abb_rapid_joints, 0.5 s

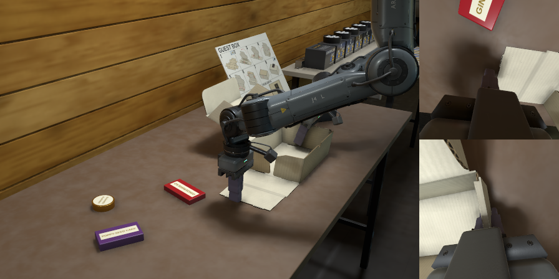R joints -9 15 -55 87 27 -57 33, 277 -68 30, 31 -1 -95, -2 -100 0, 13. L joints -17 8 17 85 -35 -67 17, 280 371 29, 0 0 -100, -3 -100 0, 0. Torso joints 652. Base. Camera -185 1243 611, 49 -78 -39, -85 -53 1
T_ROB_R: MoveAbsJ [-9.3,15.1,-54.7,86.8,26.5,-56.5,33.5], vmax, fine, tool0;
T_ROB_R: g_MoveTo 12.6;
T_ROB_L: MoveAbsJ [-17.3,8.3,17.3,85.3,-35.1,-67.2,17.0], vmax, fine, tool0;
T_ROB_L: g_MoveTo 0.0;
Set_torso [652.3];
Set_base [0.0,0.0,0.0];

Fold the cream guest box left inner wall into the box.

T_ROB_R: MoveAbsJ [-9.5,15.2,-54.5,86.9,26.2,-56.3,33.6], vmax, fine, tool0;
T_ROB_R: g_MoveTo 7.6;
T_ROB_L: MoveAbsJ [-17.2,9.3,14.7,82.9,-32.0,-64.8,16.9], vmax, fine, tool0;
Set_base [0.1,0.0,0.0];
